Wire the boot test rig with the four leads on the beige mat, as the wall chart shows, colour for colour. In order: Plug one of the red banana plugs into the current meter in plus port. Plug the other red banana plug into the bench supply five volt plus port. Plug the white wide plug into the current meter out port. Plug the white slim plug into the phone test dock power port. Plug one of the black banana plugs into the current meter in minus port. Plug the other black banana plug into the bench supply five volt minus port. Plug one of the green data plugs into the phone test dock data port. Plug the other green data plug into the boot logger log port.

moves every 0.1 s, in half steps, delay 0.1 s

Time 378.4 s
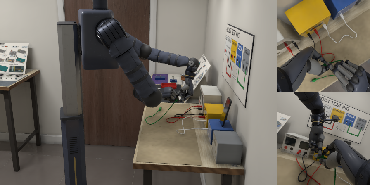C517 R555638656570567526572434479002t515534624i517558626m506544566r490540559l479540554e516606571 L559639659423562486437425519003t515467626i516444626m507455564r490457557l479459552e512579709

Lt500502500i500498500r500500499
Lt501502500i500497500
Rt505521492i502476489m500501499r500501499l500501499 Lt501503500i500496500
Lt500506499i499491499m500501503r500501502l500501502
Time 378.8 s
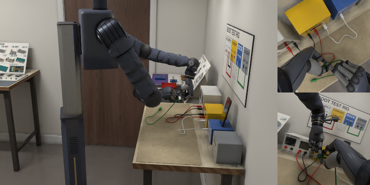C517 R555638656569567526572434479001t515534624i519558626m506544563r490541557l478541552e516606571 L559639659423562485437425519006t515470626i516442626m507455564r490457557l479459552e512579709

Lt500503499i499493499r500501504l500500503
Ri504477490r499501499 Lt500500499m500503505l500501504
Lt500498499i500499500m500501506r500503504l500501503
Lt500498500r500501505l500500503
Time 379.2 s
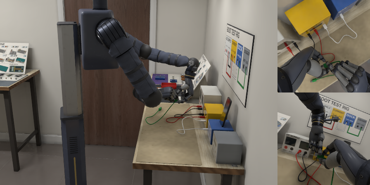C517 R555638656569567526572434479002t517534624i516558626m506545563r490542556l478542551e516606571 L560639659423562486437425519013t515474625i515435625m507456567r490458560l478459555e512579709

Lm500499504r500501505l500500502
Lt500499500
Ri501476489 Lm499500502l500500501
hold
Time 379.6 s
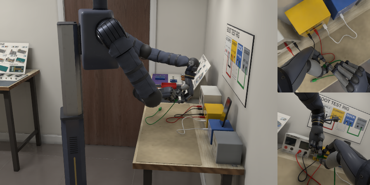C517 R555638656569567526572434479002t516534624i519558626m506545563r489543556l478542551e516606571 L559639659423562486437425519011t515472625i516435626m507457573r490460565l478460558e512579709

Lm500500501l501501502
hold
hold
L507494505500498502500
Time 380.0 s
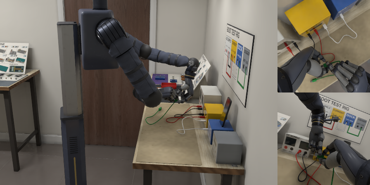C517 R555638656569567526572434479002t517534624i516558626m506545563r489543556l478542551e516606571 L559639659423562486437425519010t515471625i516435626m506457574r490460566l479461559e512579709

L513490511
L524482518
R502500496500504502500 L530478523
R503502486500510504500 L533478525
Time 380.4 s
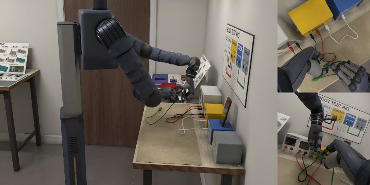C517 R555638656569567526572434479002t517534624i516558626m506545563r489543556l478542551e516606571 L562637661422561485437424518010t515471624i516435626m507457574r490460566l479461560e513578708

R505504471501520510500 L528480523
R509506451504534516500 L520486516
R515508432508548521500e461522496 L511490509
R518510422512556523500e453524497 L504496504
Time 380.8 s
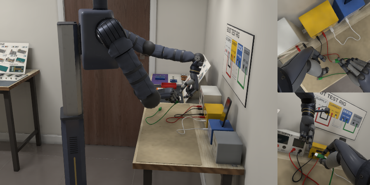C517 R557639649568572516572439467002t517534624i516558626m506545563r489543556l478542551e514608570 L568633666422561485437424518010t515471624i516435626m507457574r490460566l479461560e517573706

R520512416515558525500e448526499
R519512414518558522500e456520498
R519512412520560520500e470512497
R521512411522560516500e481506496
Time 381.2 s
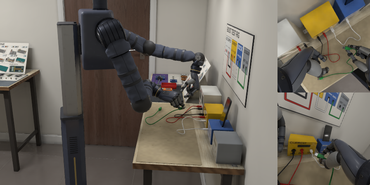C517 R560642631557582499561457433002t517534624i516558626m506545563r489543556l478542551e503613569 L569632666422561485437424518010t515471624i516435626m507457574r490460566l479461560e517573705

R521514411524560514500
R519512410525560510500e474510497
R519512410527558505500e466512501
R517514412528558501500e468510503
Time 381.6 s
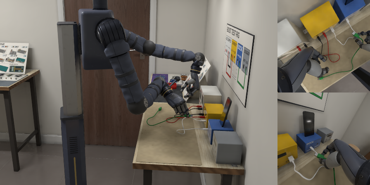C517 R564645611545589492528477407002t517534624i516558626m506545562r489543556l478542551e499614568 L569632666422561485437424518010t515471624i516435626m507457574r490460566l479461560e517573705

R518514416528556499500
R521518428522548498500
R526524443516536496500
R531532465510520497500t501522492
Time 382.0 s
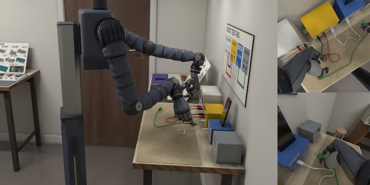C517 R569649592542591492486498401002t517534624i516558626m506545562r489543556l478542551e494616568 L569632666422561485437424518010t515471624i516435626m507457574r490460566l479461560e517573705

R532536483504508498500
R530534495500504500500
R526528497
R516516498
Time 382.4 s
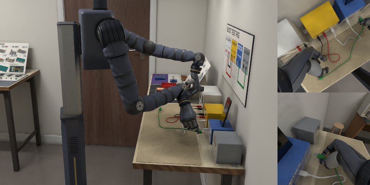C517 R575656588542590492479501402002t516534624i516558626m506545562r489543556l478542551e496615570 L569632666422561485437424518010t515471624i516435626m507457574r490460566l479461560e517573705

R508508499
hold
hold
hold
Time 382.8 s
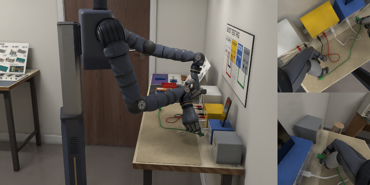C517 R577659588542591492479501402002t516534624i516558626m506545562r489543556l478542551e498615571 L569632666422561485437424518010t515471624i516435626m507457574r490460566l479461560e517573705

hold
R504500498500494498500
R508500497500488498500
R510502497498484498500
R512502499498484498500
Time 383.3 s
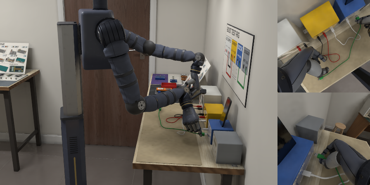C517 R578659588543590493483501402002t516534624i516558626m506545562r489543556l478542551e498615569 L569632666422561485437424518010t515471624i516435626m507457574r490460566l479461560e517573705

R516502498498488498500
R516500498500494498500
R514500499
R512500499
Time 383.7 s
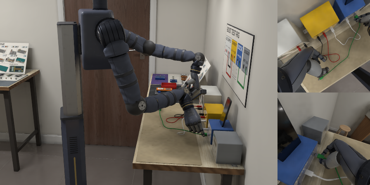C517 R582659588544589496491500400002t516534624i516558626m506545562r489543556l478542551e499614567 L569632666422561485437424518010t515471624i516435626m507457574r490460566l479461560e517573705

R508498499
R506498499
R506500499
hold
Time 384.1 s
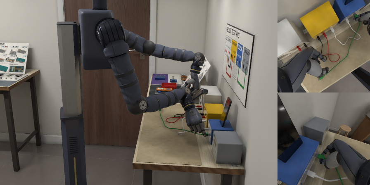C517 R583659588544590496491500400002t515534624i516558626m506545562r489543556l478542551e499614568 L569632666422561485437424518010t515471624i516435626m507457574r490460566l479461560e517573705

hold
hold
R510500501t505528488i506471485
R514500501t505529487i506470484
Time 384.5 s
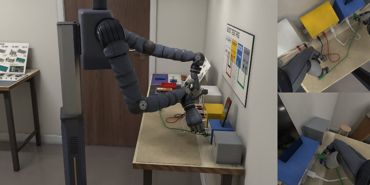C517 R583659588544590496491500400002t514534624i516558626m506545562r489543556l478542551e499614568 L569632666422561485437424518010t515471624i516435626m507457574r490460566l479461560e517573705

R518500500
R520498500t506530487e518494498
R522498500
R524500500
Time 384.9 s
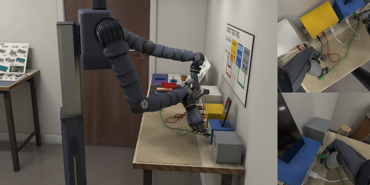C517 R585659588544590496491500400002t514534624i516558626m506545563r489543556l478542551e501613568 L568632666422561485437425518010t515471624i516435626m507457574r490460566l479461560e517573705

R518500502500498500500
R516500500t505529487i506469484
hold
R516500500
hold
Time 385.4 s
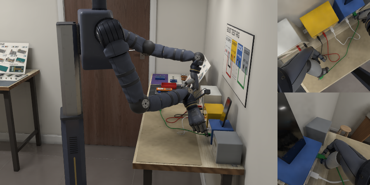C517 R586659588543590496492500400002t513535624i516558626m506545563r489543556l478542551e503613568 L568632666422561485437425518010t515471624i516435626m507457574r490460566l479461560e517573705

R512500501t506525490i506472487
R506500501t506522491i505475488
R502500502t505521493i504476490
R496500500t504519493i504478491
R496500500
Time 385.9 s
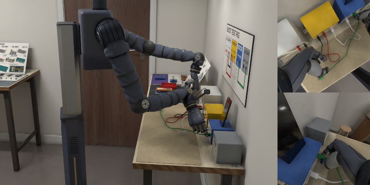C517 R585659588544590496492500400002t514534624i516558626m506545563r489543556l478542551e502613568 L569632666422561485437424518010t515471624i516435626m507457574r490460566l479461560e517573705

R498500502t502518493i502479491
Rt501517494i502480492
hold
Rt501516495i502481493
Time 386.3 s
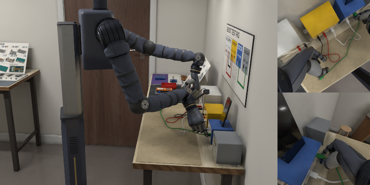C517 R585659588544590496492500400002t515534624i518558626m506545563r489543556l478542551e501614568 L569632666422561485437424518010t515471624i516435626m507457574r490460566l479461560e517573705

Rt500508498i499491497
Rt499500500i499500500 L500500500
Rt499499500i499502500
Rt500497500i500503500
Rt500496499i500503499
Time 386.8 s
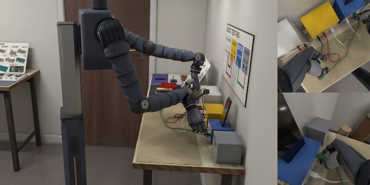C517 R585659588544590496492500400005t515532624i517560627m506545563r489543556l478542551e501614568 L569632666422561485437424518010t515471624i516435626m507457574r490460566l479461560e517573705

Rt500495500i499505499m500499503r500499502l500499502
Rt500498500m500499506r500499504l500499503
Ri498502500r501497505l501498505
Rm500500506r500499506l501499503
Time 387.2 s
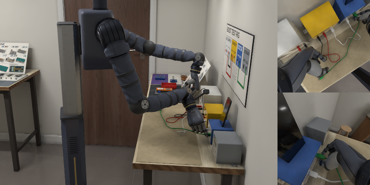C517 R585659588544590496492500400011t515528624i517565626m506544565r490542558l478541553e501614568 L569632666422561485437424518010t515471624i516435626m507457574r490460566l479461560e517573705

Rm500500505r500500504l501498504
Rm500500505r500501503
R502498500m500500502r500500502l501499503
R500492500m500500502r500500502l500500502
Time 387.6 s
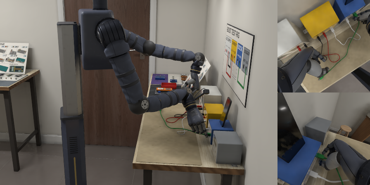C517 R585659588544590496492500400011t515529624i515565626m507544572r490541564l478539558e501614568 L569632666422561485437424518010t515471624i516435626m507457574r490460566l479461560e517573705

R498484500
R492472499r500500501
R484460500
R474454503
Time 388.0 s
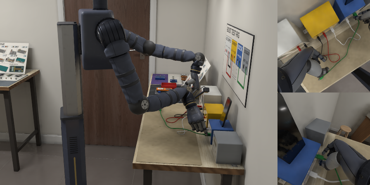C517 R584655588544590496492500400011t515529624i515565626m507543574r490541566l478539559e501614567 L569632666422561485437424518010t515471624i516435626m507457574r490460566l479461560e517573705

R468454503
R472464503
R482480502
R492492501
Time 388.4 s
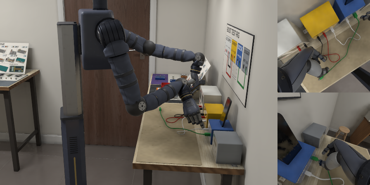C517 R578646588544590497492500400011t515529624i515565626m507543574r490540566l478539560e498615565 L569632666422561485437424518010t515471624i516435626m507457574r490460566l479461560e517573705

hold
hold
Rt500499500i500501499e503498494 L498502502i499500500
R498498502500490504500t500498500 L485508514499498490500e478508540
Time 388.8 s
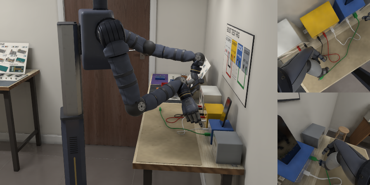C517 R577645589544590496492500400011t515529624i515565626m507543574r490540566l478539560e497615565 L569632666422561485437424518010t515471624i516435626m507457574r490460566l479461560e517573705

R496496504499478508500i500502500 L469518527498496480500t500501500e450522579
R495496511495466513500 L450528543495492468500
R493494513493458515500 L437532553494488460500
R493494515492452517500 L424532564493486452500
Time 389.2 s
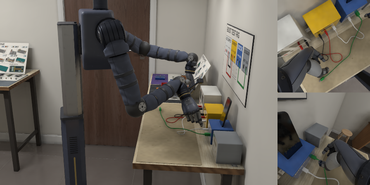C517 R577645590539592501507498400013t515527624i515567625m507544574r490540566l478539560e498614561 L564636671432571482427434517011t515472625i515434626m507457574r490460566l479461560e507577720

R493494515488444517500e509488453 L413532571490486445500
R494494517486438518500e515484448 L407532574488486441500
R492492519484436518500e517482452 L409532572488486443500
R492492521482438516500e518482458 L422536560491488451500
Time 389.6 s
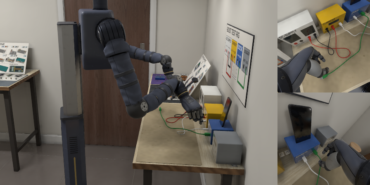C517 R575644593526596506546493411014t515527624i515567625m507544574r490540566l478539560e500612552 L547644686466590472406468511011t515472625i515434626m507457574r490460566l479461560e473580744

R492494521479438514500e518480460 L442544546492492463500
R494498519481442512500e518480462 L465546528494494477500
R496498517483448508500 L482540516497496486500
R495498513486460505500 L491524507
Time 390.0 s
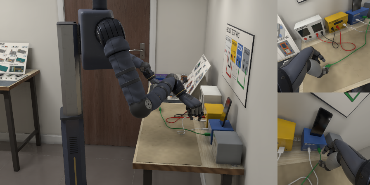C517 R572643598514599500581489442014t515527624i515567625m507544574r490540566l478539560e504608543 L535653695495594465400497506011t515472625i515434626m507457574r490460566l479461560e450576751

R497496508492476503500 L496510504500500498500
R498498504496490500500
hold
R500500500 L500500500
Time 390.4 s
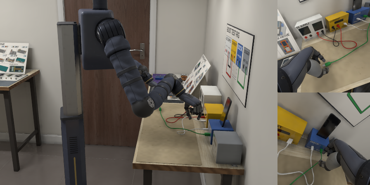C517 R572642599512599495591487461014t515527624i515567625m507544574r490540566l478539560e505606540 L534656697498594465400500505011t515472625i515434626m507457574r490460566l479461560e448577751

hold
L500500498
L504504498
L510514497
L514524497
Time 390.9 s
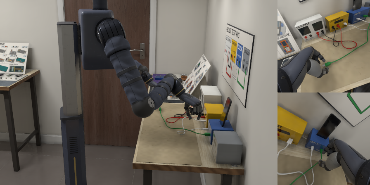C517 R572642599512599495591487461014t515527624i515567625m507544574r490540566l478539560e505606540 L535657696498594465400500505011t515472625i515434626m507457574r490460566l479461560e449578750

L516534494
L514536495500498498500
L508532497
L502522500
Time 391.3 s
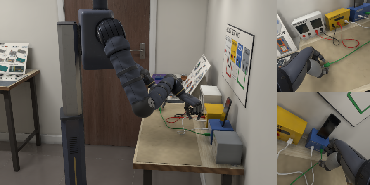C517 R572642599512599495591487461014t515527624i515567625m507544574r490540566l478539560e505606540 L537663695498593464400500505011t515472625i515434626m507457574r490460566l479461560e451582748

L500512500
L500506500
hold
hold
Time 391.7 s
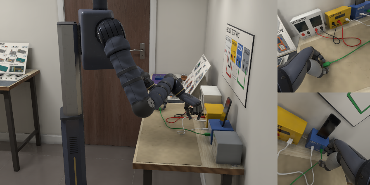C517 R572642599512599495591487461014t515527624i515567625m507544574r490540566l478539560e505606540 L538666695499594465400500504011t515472624i515434626m507457574r490460566l479461560e452584747

L500502500t500495500i501505500
Li501506500
Lt500494500i501506500
Lt500493500i501506500
Lt500492499i501506500
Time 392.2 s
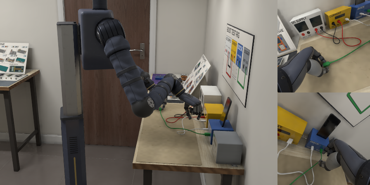C517 R572642599512599495591487461014t515527624i515567625m507544574r490540566l478539560e505606540 L538666695499594465400500504007t515471625i516440626m507457574r490460566l479461560e452584747

Lt500491499i501506500
Li500505500
Lt500490497i501507497l500500499
Lt501484495i502513495m500500497r500500497l500500497
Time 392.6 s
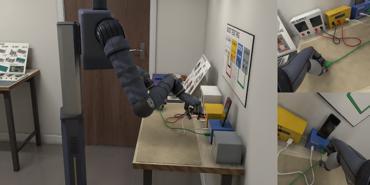C517 R572642599512599495591487461014t515527624i515567625m507544574r490540566l478539560e505606540 L538666695499594465400500504003t516469626i516444627m507457574r490460566l479461560e452584747

Lt501480493i503517492
Lm500500497r500500497
Lt501480493m500500497r500500497l501499498
Lm500500497r500500497l501499498
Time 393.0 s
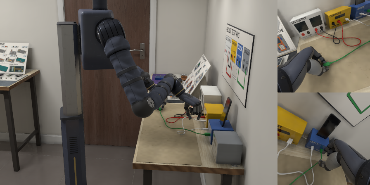C517 R572642599512599495591487461014t515527624i515567625m507544574r490540566l478539560e505606540 L538666695499594465400500504001t516467625i517445626m507457570r490460562l479460556e452584747

Lm500500497r500500497l501499498
Lt501481494m500500497r500500497l500500498
R500500500500498500500
R497498506502494496500 L500496500m500500497r500499497l500500498
R489496513501488490500 L500488500
R482492522502480484500 L502474498500500502500t501484495i502515495m500499497l500499498
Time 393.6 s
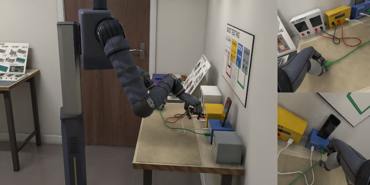C517 R571642600513599496592486462014t515527624i515567625m507544574r490540566l478539560e505606539 L538666695499594465400500504001t515467625i517445626m507457566r491460558l479460553e452584747

R477488528506472477500 L501458494t501489497i501510497r499499499
R473488531508468475500 L505440487501498506500t501490497i501509497m500499499r499498499
R473488531510468475500 L508430479501496508500r499498500
R473490531512468475500e484484461 L511424473501496510500i502511496
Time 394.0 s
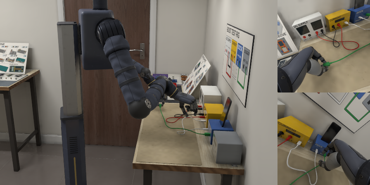C517 R568640606528596503594473479014t515527624i515567625m507544574r490540566l478539560e501605534 L538658694497594465400498504002t515467625i516444626m507456563r490459557l478459551e451581749

R475490531512466475500 L514426464501496514500t502488497i502513496r500499500
R475488531514466476500 L521442450502492522500t502486496i502514495e555508488
R475488531516466478500 L529460431501490530500t503484495i503515494
R475490529518468478500 L535478414500488538500t502486496i502514495r500500499
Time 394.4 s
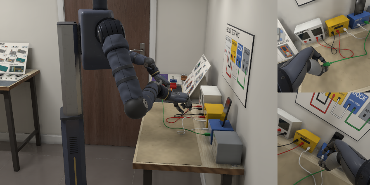C517 R562636614544587522589455501014t515527624i515567625m507544574r490540566l478539560e497601524 L542642685486593466401484498002t515467625i516444626m507455563r490457557l478459551e462582746

R477490528520468480500 L538490404500486542500t502484495i502515494
R479490528520466482500 L540498399498486544500t502483495i502516494
R479490528520466482500 L540498399496486543500t502481494i503518493
R481492526521472486500e493490487 L538498402492484543500t503481494
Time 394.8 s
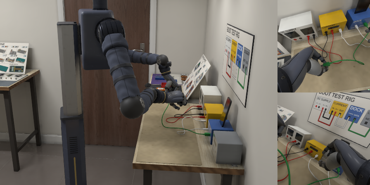C517 R558634621548577542581443513014t515527624i515567625m507544574r490540566l478539560e494599520 L548640667465586462410459490002t515467625i516444626m507455563r490457556l478459551e480589734

R484494522517478490500 L536500402492484541500t503484495i503516494m500499499l500499500
R491496513509486493500 L533500410492486537500t502486496i502514495
R496500504504492498500 L528500423491488533500t503484495i503516494
R498498502 L519500450492492521500t502486496i503515495
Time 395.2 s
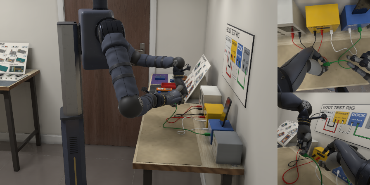C517 R554632626545568558573435519014t515527624i515567625m507544574r490540566l478539560e493597518 L555639646446569453428433484002t515467625i516444626m507455563r490457556l478458551e499591714

R500498502502500500500 L511500473495496511500t502491498i502510497
Lm500501501l500501500
Lr500500501
L500500500l501501501
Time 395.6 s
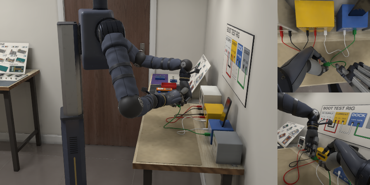C517 R554632626545567559573435519014t515527624i515567625m507544574r490540566l478539560e493597518 L558638638440561448437424484003t515467625i517444626m507455563r490457556l478458551e504591705

hold
hold
hold
R499504506498502498500
